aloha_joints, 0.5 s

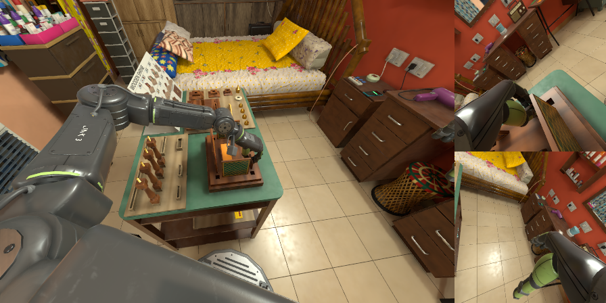R joints 101 73 -66 124 -102 101 -119, 409 -321 1118, 0 0 -100, 96 -26 0, 96, tips 15 -12 123, 21 106 124, 4 106 125, -13 107 122, -28 104 102. L joints 88 36 -108 97 91 -35 -9, 484 53 844, 1 0 -100, -39 92 0, 1, tips 16 -42 124, 22 -58 125, 4 -58 125, -10 -40 67, -21 -39 60. Torso joints 388. Base. Head 18 50. Camera 95 23 1353, 61 20 -77, 31 -95 0
[1.545, 0.633, -1.881, 1.701, 1.592, -0.603, -0.149, 0.01, 0.016, -0.042, 0.124, 0.022, -0.058, 0.125, 0.004, -0.058, 0.125, -0.010, -0.040, 0.067, -0.021, -0.039, 0.060, 1.771, 1.266, -1.150, 2.156, -1.773, 1.769, -2.079, 1.00, 0.015, -0.012, 0.123, 0.021, 0.106, 0.124, 0.004, 0.106, 0.125, -0.013, 0.107, 0.122, -0.028, 0.104, 0.102, 0.388, 0.000, 0.000, 0.000, 0.314, 0.874]

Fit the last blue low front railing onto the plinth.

[1.570, 0.639, -1.885, 1.716, 1.609, -0.613, -0.145, 0.22, 0.016, -0.027, 0.124, 0.022, -0.070, 0.126, 0.004, -0.070, 0.125, -0.011, -0.040, 0.066, -0.021, -0.039, 0.060, 1.768, 1.268, -1.151, 2.160, -1.775, 1.765, -2.077, 1.00, 0.015, -0.012, 0.123, 0.021, 0.106, 0.124, 0.004, 0.106, 0.125, -0.013, 0.107, 0.122, -0.028, 0.104, 0.102, 0.390, 0.000, 0.000, 0.000, 0.314, 0.873]
